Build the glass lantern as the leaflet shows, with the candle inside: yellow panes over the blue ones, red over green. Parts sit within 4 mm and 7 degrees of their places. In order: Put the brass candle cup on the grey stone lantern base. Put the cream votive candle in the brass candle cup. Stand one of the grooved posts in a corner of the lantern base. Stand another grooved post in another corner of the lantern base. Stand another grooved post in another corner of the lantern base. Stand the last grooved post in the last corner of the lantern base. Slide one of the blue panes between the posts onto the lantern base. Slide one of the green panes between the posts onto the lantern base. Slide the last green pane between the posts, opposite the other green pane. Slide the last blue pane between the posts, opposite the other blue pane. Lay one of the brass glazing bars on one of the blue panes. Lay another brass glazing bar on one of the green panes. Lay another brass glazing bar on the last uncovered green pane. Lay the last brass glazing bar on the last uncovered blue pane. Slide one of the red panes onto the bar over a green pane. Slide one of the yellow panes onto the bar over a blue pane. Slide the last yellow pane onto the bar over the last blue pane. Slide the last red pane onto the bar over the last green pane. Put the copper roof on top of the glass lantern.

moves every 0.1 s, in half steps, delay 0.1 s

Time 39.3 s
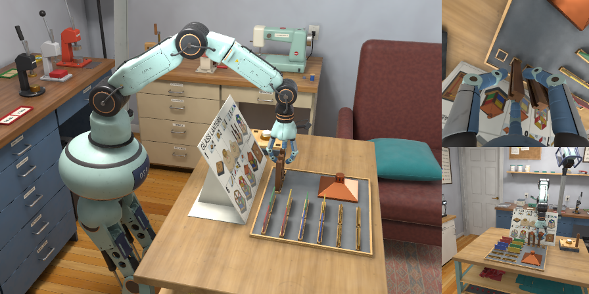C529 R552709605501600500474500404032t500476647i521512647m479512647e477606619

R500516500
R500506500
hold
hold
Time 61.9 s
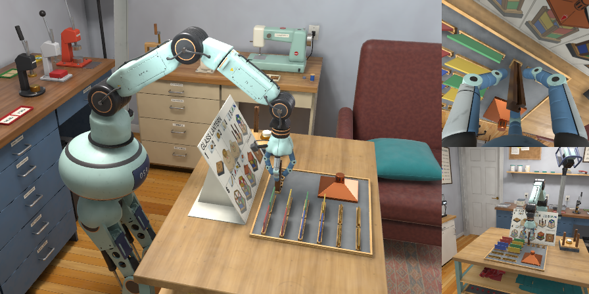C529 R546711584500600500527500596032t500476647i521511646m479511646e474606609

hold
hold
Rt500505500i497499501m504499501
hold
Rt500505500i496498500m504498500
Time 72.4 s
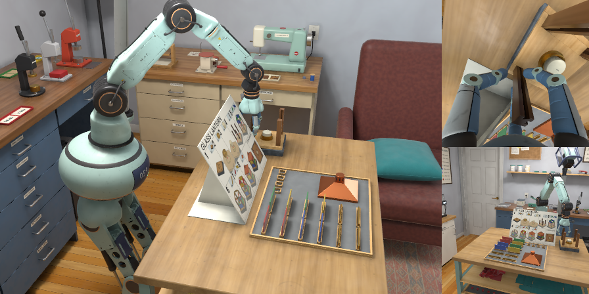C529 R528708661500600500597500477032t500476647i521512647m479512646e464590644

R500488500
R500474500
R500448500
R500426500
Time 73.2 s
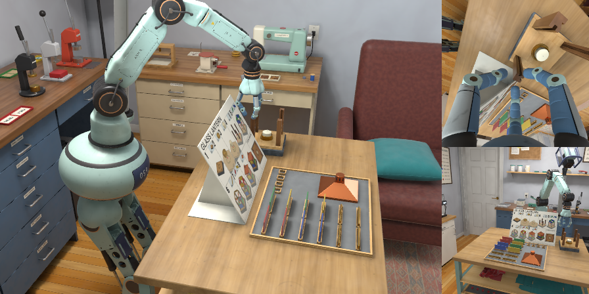C529 R528682661501600500597499477032t500476647i521512647m479512646e451580641

R508390468500500500500
R511412455
R514446442498500499500
R520478428498502496500
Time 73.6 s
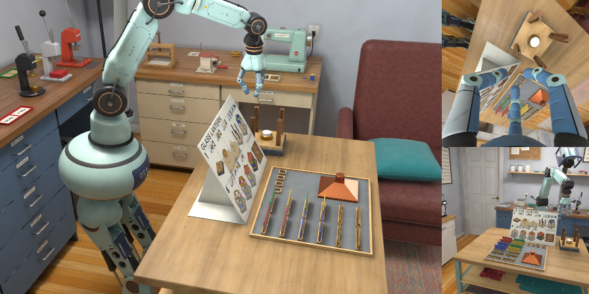C529 R530660653502600500597498477032t500476647i521512647m479512646e446576637

R523506411498502496500
R526526395498502496500
R528540386497502495500
R526548385498500493500
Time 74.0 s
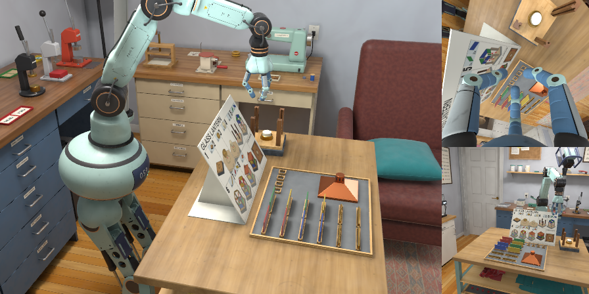C529 R535662632504600499597495476032t500476647i521512647m479512646e449578630

R527552388498500493500
R526554385498502493500
R528552386498502493500
R528552386497500495500
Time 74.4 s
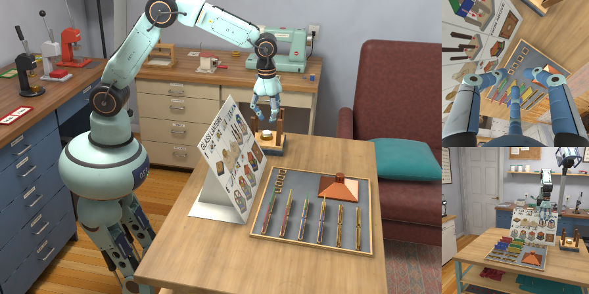C529 R541673608509600499597491475032t500476647i521512647m479512646e456583621

R528554386497500495500
R527554388496502492500
R528554386496502492500
R528552386498502493500
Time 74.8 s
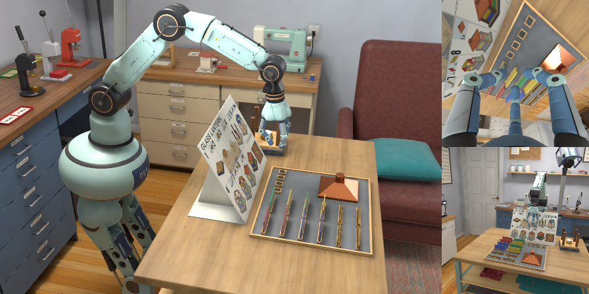C529 R547685583513599497596487475032t500476647i521512647m479512646e464593610

R528554386498502493500
R527554388498500493500
R527554388498500493500
R528552389496502492500
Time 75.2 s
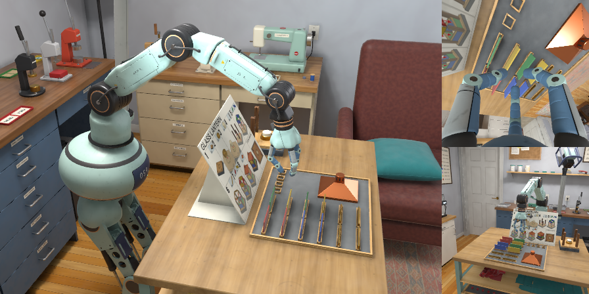C529 R552696558516599497595483475032t500476647i521512647m479512646e471607597

R527550393
R524544406497502495500
R519540423
R514530447498500496500
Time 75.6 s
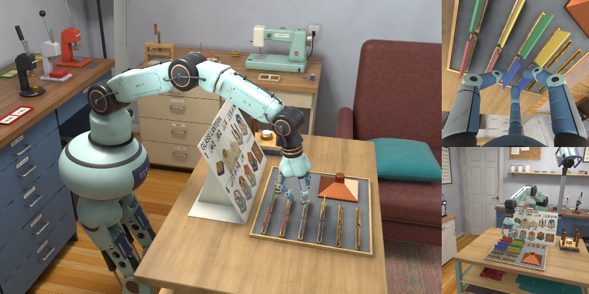C529 R558706536520598495594480474032t500476647i521512647m479512646e475628585

R510518472498500496500
R504510488
hold
R500502500
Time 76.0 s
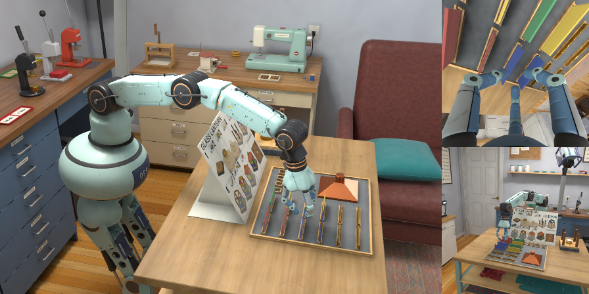C529 R559710530521598494594478474032t500476647i521512647m479512646e476633583

hold
hold
hold
R500512500t500505500i495497500m504498500
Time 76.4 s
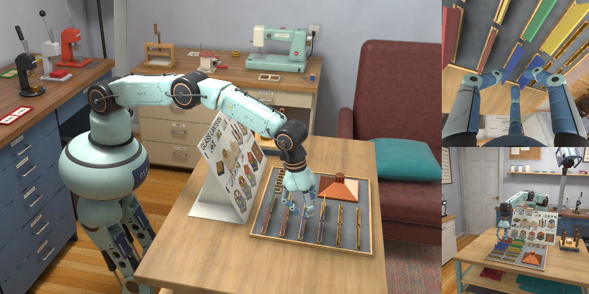C529 R559710530522597494594478474032t500476647i521512647m479512646e476633583

R501524498
R501530498t500505500m504498500
R503530500t500502499i497498499m502499499
R502528501t500505498i493496497m507496497
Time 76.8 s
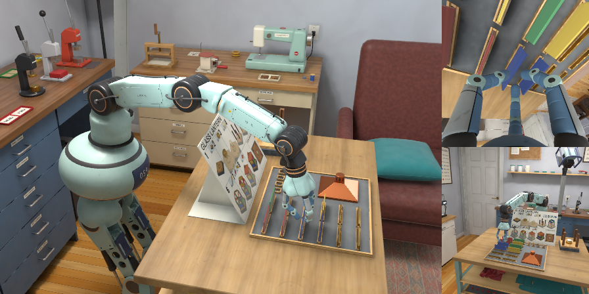C529 R560716530522597494594478474022t500481647i516510647m483510646e476636582

R500524500t500501500i500499500m502499500
R500512500t500500501i501500501
R500504500t500498501m498501502
hold
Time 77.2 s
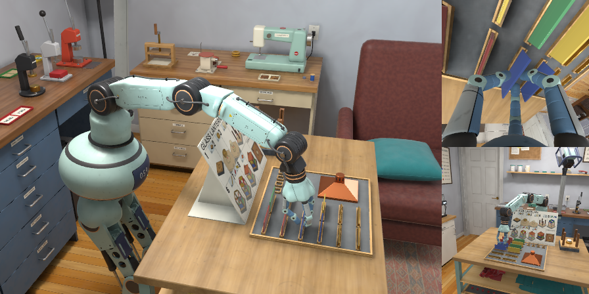C529 R560719530522597494594478474020t500482647i515509647m484509646e477638582

Ri501501500
Rt500505500i495497500m504498500
hold
Rt500505500m505497500
Rt500505500i495497500m505497500
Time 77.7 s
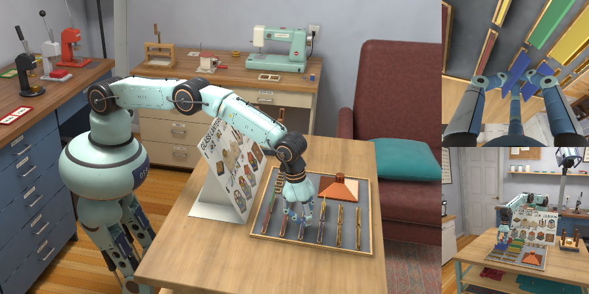C529 R560719530522597494594478474011t500486647i511506647m488507647e477638582

Rt500505500i495497500m505497500
Rt500500499i494497500m505497500
Rt500499499i494496499m506497499
Rm506496499
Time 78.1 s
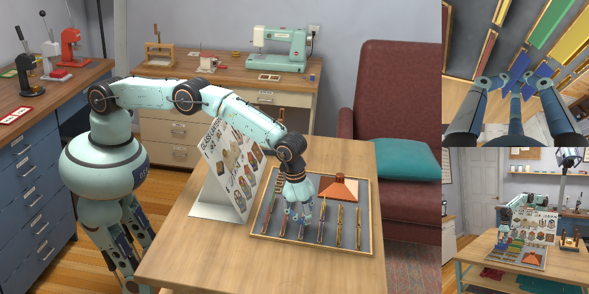C529 R560719530522597494594478474005t500487647i507505648m492505648e477638582

Rt500506498i495496496m504497497
Rt500510496i491495493m508495494
R500498500t500512495i488493491m511494492
R500490500
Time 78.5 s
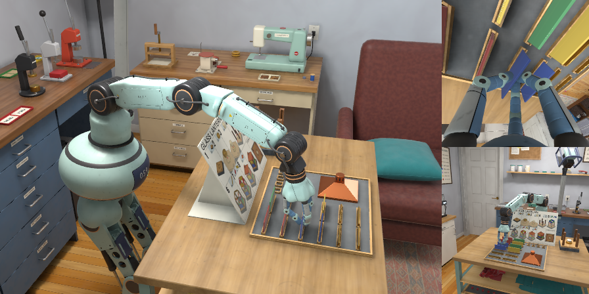C529 R560719530521597494594478474002t500488646i506504647m494504646e477638582

R500478500i489493493m510494493
R499462502
R498452506
R497448516500498500500
